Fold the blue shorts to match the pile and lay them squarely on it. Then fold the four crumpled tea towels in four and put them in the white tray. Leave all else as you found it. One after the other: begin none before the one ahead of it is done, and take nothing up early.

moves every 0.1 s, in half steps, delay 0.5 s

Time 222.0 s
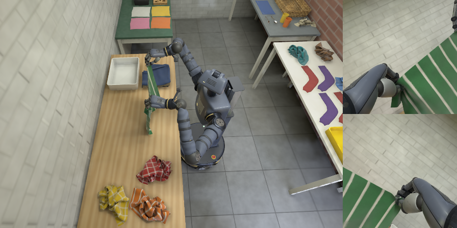C558 R464720491439578486424437482000t517546622i521556626m504551625r487548621l472549609e517741572 L467731421437574521575566492000t513455624i524450626m503448626r487453622l472451609e530757343

R513500506 L513486502
hold
hold
hold
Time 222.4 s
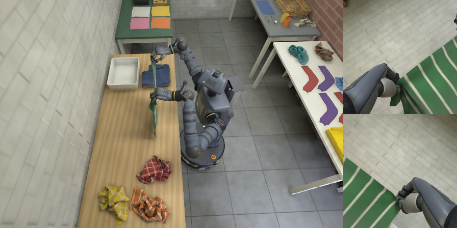C558 R472719495438577484426436481000t516547622i519556626m504551625r487548621l472549609e520743576 L476722424436576513575565488000t513455624i524449626m503448626r487453622l472451609e531745348

hold
hold
hold
hold
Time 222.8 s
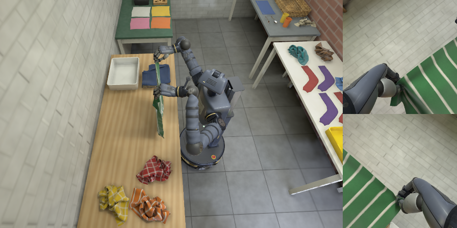C558 R475719496438577484426436481000t516547622i519556626m504551625r487548621l472549609e521743576 L478719425436576510575565487000t513455624i524449626m503448626r487453622l472451609e532743349

hold
hold
hold
hold
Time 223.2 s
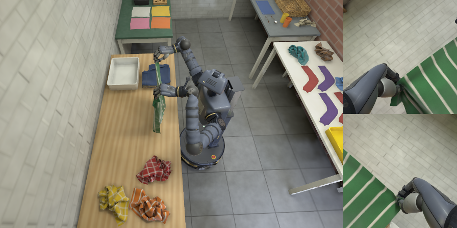C558 R475719496438577484426436481000t516547622i519556626m504551625r487548621l472549609e521743576 L478719425436576510575565486000t513455624i524449626m503448626r487453622l472451609e532743349

hold
hold
hold
hold
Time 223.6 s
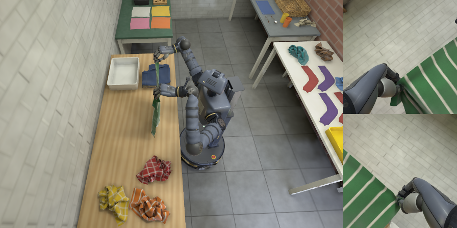C558 R475719496438577484426436481000t516547622i519556626m504551625r487548621l472549609e521743576 L478719425436576510575565486000t513455624i524449626m503448626r487453622l472451609e532743349

hold
hold
hold
hold
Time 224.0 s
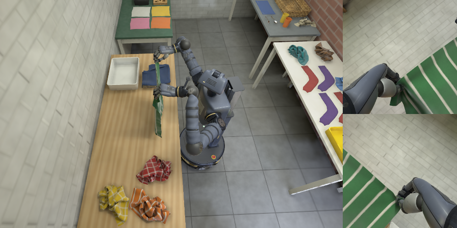C558 R475719496438577484426436481000t516547622i519556626m504551625r487548621l472549609e521743576 L478719425436576510575565486000t513455624i524449626m503448626r487453622l472451609e532743349

hold
hold
hold
hold
